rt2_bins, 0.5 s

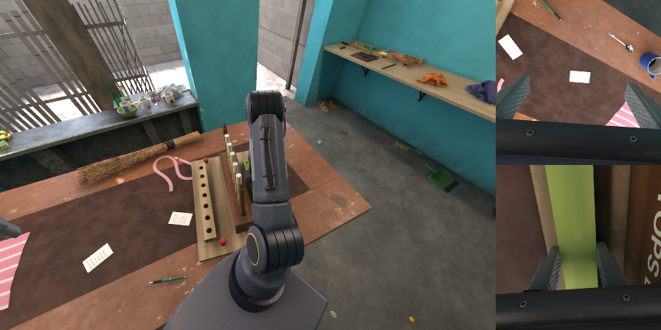R 329 -474 42, -1 0 -100, 56 83 0, 40. L 406 185 517, 0 0 -100, 0 100 0, 110. Base. Head -49 50. Camera 23 -59 829, 42 -48 -77, -76 -66 0

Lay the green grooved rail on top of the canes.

0 128 127 161 128 128 127 186 128 128 128 128 128 128 0 128 128 128 128 128
